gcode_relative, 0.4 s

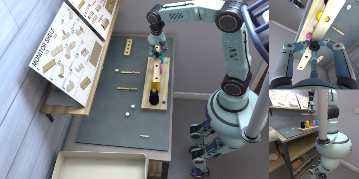R 373 -190 1142, -1 0 -100, 100 -9 -1, 26, tips 0 -20 145, 19 10 145, -18 11 146. Base. Camera 366 767 2053, 10 -61 -79, -100 -7 -8

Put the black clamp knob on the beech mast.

G91 G1 X0.4 Y-0.4 Z-0.4 A0.0 B-0.2 C-46.4 S11.6
